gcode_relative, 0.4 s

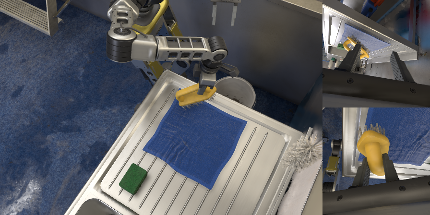R 406 -327 1032, -13 -18 -97, 42 -90 11, 26. L 370 -52 1077, 24 -66 -71, 94 34 0, 60. Camera 621 -852 2026, -28 35 -89, 88 47 -8

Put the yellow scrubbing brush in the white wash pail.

T1 G91 G1 X1.9 Y23.6 Z-0.4 A5.7 B0.6 C-15.4 S0.5
